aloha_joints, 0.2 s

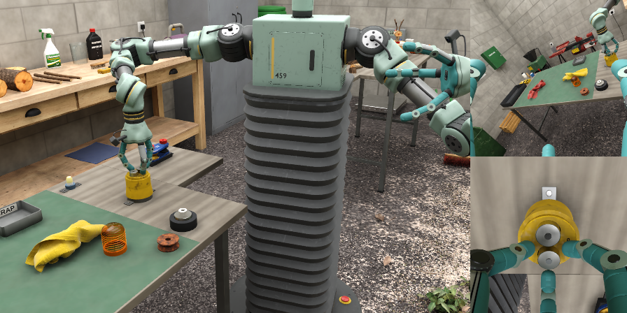R joints 57 82 -74 120 -130 92 -36, 343 -426 99, -1 1 -100, -68 -74 0, 36, tips 0 -26 147, 22 13 147, -23 13 147. L joints 35 45 17 99 -92 107 -165, 459 302 441, 28 -96 -7, -96 -28 -6, 142, tips 0 82 147, 71 -41 147, -71 -41 147. Torso joints 456. Base. Camera 1475 283 661, -87 -31 -38, -32 95 -2
[0.610, 0.786, 0.292, 1.728, -1.613, 1.873, -2.871, 1.00, 0.000, 0.082, 0.147, 0.071, -0.041, 0.147, -0.071, -0.041, 0.147, 0.987, 1.425, -1.292, 2.089, -2.263, 1.614, -0.637, 0.25, 0.000, -0.026, 0.147, 0.022, 0.013, 0.147, -0.023, 0.013, 0.147, 0.456, 0.000, 0.000, 0.000]

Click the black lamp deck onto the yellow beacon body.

[0.610, 0.786, 0.292, 1.727, -1.613, 1.873, -2.872, 1.00, 0.000, 0.082, 0.147, 0.071, -0.041, 0.147, -0.071, -0.041, 0.147, 1.040, 1.403, -1.266, 2.113, -2.271, 1.711, -0.643, 0.54, 0.000, -0.049, 0.147, 0.042, 0.025, 0.147, -0.043, 0.025, 0.147, 0.456, 0.000, 0.000, 0.000]
